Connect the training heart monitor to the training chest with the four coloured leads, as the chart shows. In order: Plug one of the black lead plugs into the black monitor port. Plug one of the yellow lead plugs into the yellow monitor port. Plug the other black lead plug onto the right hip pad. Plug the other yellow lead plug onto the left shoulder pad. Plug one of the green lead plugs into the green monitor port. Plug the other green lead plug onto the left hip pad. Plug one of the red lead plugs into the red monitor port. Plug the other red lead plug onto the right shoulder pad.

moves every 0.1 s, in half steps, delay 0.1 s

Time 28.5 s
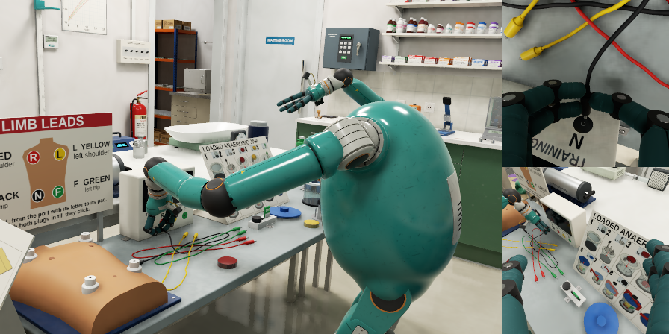C513 R538535666414550486484501599126t500425646i512574647m488574647e645545703 L440629591499593538442531424004t500512630i512492629m488490631e489578511

L492500508
L494502508
L496504506
L496502506
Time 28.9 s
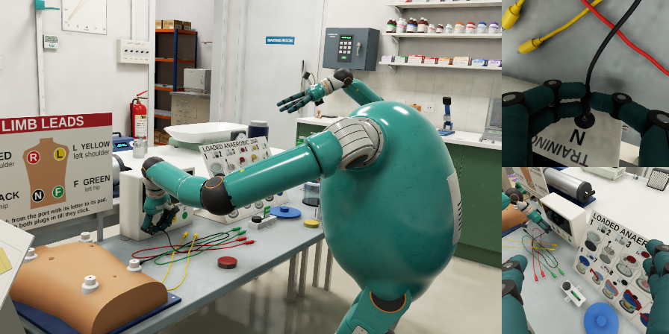C513 R539535666414550486484501599126t500425646i512574647m488574647e645545703 L438630593499592539441531425004t500512630i512492629m488490631e489577514

L496502504
L494502504
L494502504
L494500506
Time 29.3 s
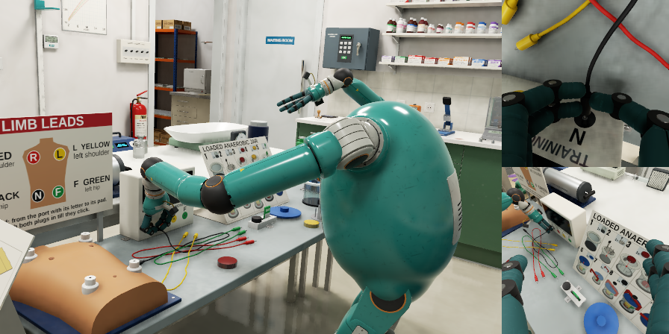C513 R539535666414550486484501599126t500425646i512574647m488574647e645545703 L437630594499592539441531425004t500512630i512492629m488490631e489577516

hold
hold
hold
hold
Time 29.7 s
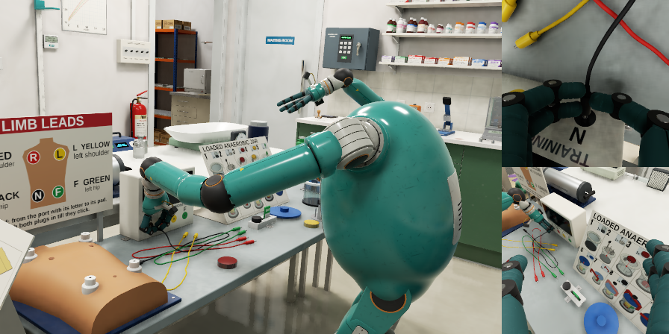C513 R539535666414550486484501599126t500425646i512574647m488574647e645545703 L437630594499592538441530425004t500512630i512492629m488490631e489577517

hold
L496498502
L494498504
L492498506
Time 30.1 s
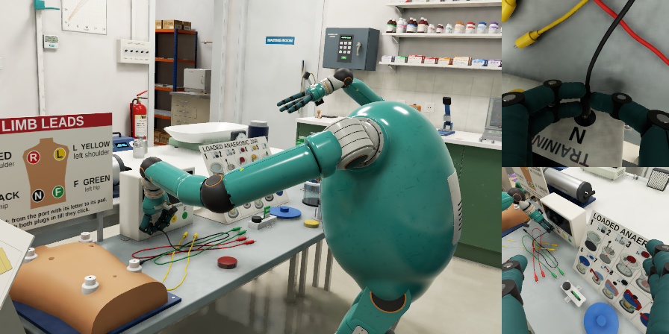C513 R539535666414550486484501599126t500425646i512574647m488574647e645545703 L436630594499592538441530425004t500512630i512492629m488490631e489577517

L490498507
L490498507
L487498509
L485498509
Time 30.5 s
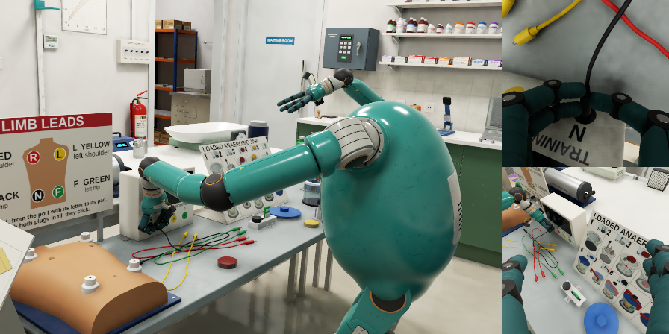C513 R539535666414550486484501599126t500425646i512574647m488574647e645545703 L436630595499592538441530425004t500512629i512492629m488490631e488576519

L485498511
L483498511
L487498509
hold
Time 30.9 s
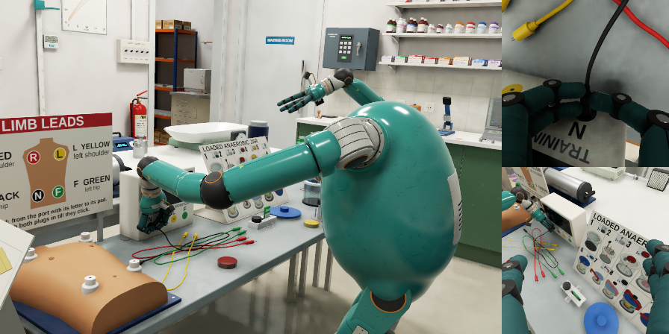C513 R539535666414550486484500599126t500425646i512574647m488574647e645545703 L435630596499592538441530425004t500512629i512492629m488490631e488576521

hold
hold
L492498506t500487491i500509495m500512493
L496500502t500494496i500502499m500505497
Lt500503499i500493501m500496499
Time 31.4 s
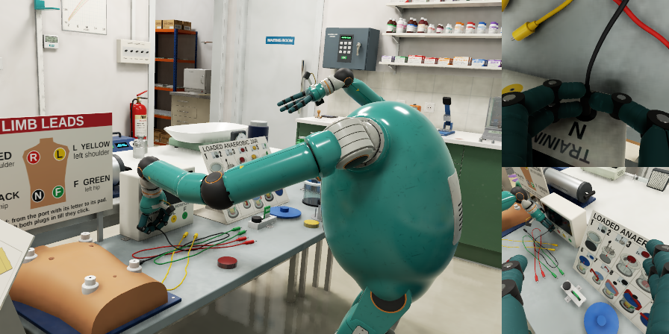C513 R539535666414550486484500599126t500425646i512574647m488574647e645545703 L435630596499592538441530425004t500512629i512492629m488490631e488576521

Lt500507500i500490501m500493500
Lt500507501i500490502m500492501
L500500500t500505501i500494501m500495501
L500492496t500501500i500498500m500498500
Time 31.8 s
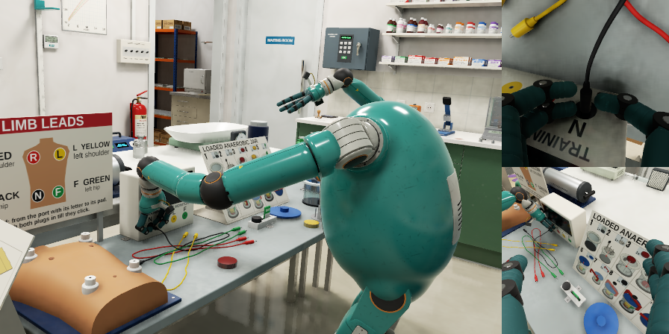C513 R538535666414550486484501599126t500425646i512574647m488574647e645545703 L434630596498592539441530425018t500518630i512483630m488483631e488576520

L498482494
L497466490i500501500
L495452486500502500500
L499450488498510502500
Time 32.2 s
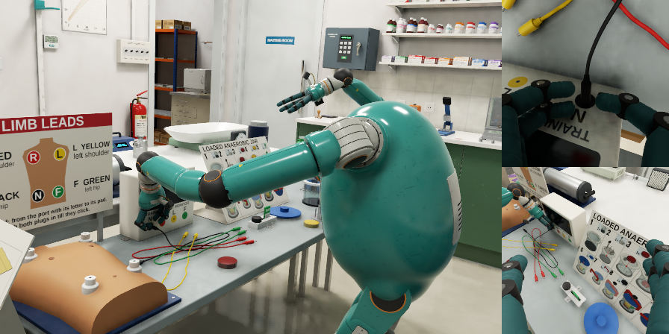C513 R538535666414550486484501599126t500425646i512574647m488574647e645545703 L433625594498592539441530425019t500519629i512482630m488482630e487574519

L504460494496520506500
L514474501496528508500
L522484507494534508500
L525492511494536508500
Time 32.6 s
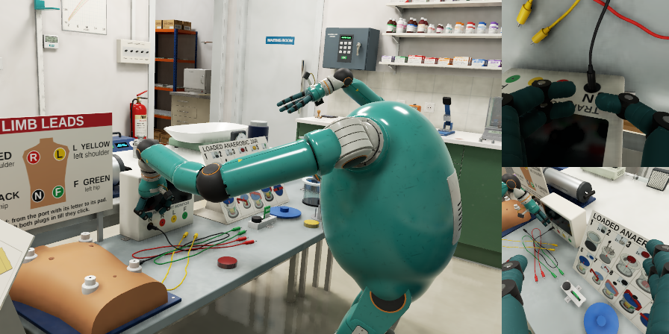C513 R538535666414550486484501599126t500425646i512574647m488574647e645545703 L435617593500593536428525435019t500519629i512483630m488482630e486570517

L527498513496536508500
L529504516496536508500
L531506518496534508500
L531508518496534508500e498496508
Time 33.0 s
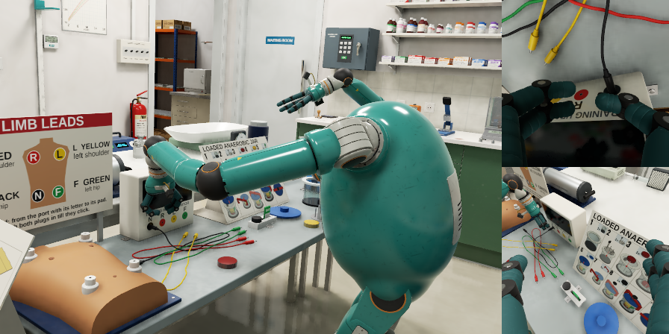C513 R538535666414550486484501599126t500425646i512574647m488574647e645545703 L442617596504595531412518456019t500519629i512483630m488482630e485569519

L531510518496536508500
L531514518496536506500
L533518520498536506500
L531522520498536506500
